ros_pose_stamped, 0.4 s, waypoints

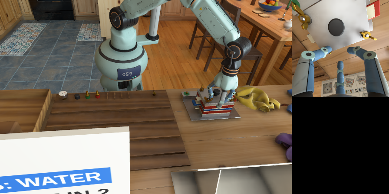R 545 250 120, -1 1 -100, 92 38 -1, 46, tips 0 -35 148, 25 14 147, -25 15 146. Base. Camera 1039 -330 681, -70 32 -63, 38 92 5
pose: {position: {x: 0.5451, y: 0.2498, z: 0.1195}, orientation: {x: -0.556, y: -0.831, z: 0.000, w: 0.006}}
gripper: {position: 0.0462}
thumb: {thumb_x: 0.0000, thumb_y: -0.0349, thumb_z: 0.1481}
index: {index_x: 0.0253, index_y: 0.0144, index_z: 0.1465}
middle: {middle_x: -0.0253, middle_y: 0.0148, middle_z: 0.1463}
base: {forward: 0.0000, left: 0.0000, turn_left: 0.000}

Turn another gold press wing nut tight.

pose: {position: {x: 0.5470, y: 0.2230, z: 0.1195}, orientation: {x: -0.556, y: -0.831, z: 0.000, w: 0.003}}
gripper: {position: 0.0410}
thumb: {thumb_x: 0.0000, thumb_y: -0.0266, thumb_z: 0.1458}
index: {index_x: 0.0255, index_y: 0.0143, index_z: 0.1465}
middle: {middle_x: -0.0257, middle_y: 0.0149, middle_z: 0.1463}
base: {forward: 0.0001, left: 0.0001, turn_left: -0.001}
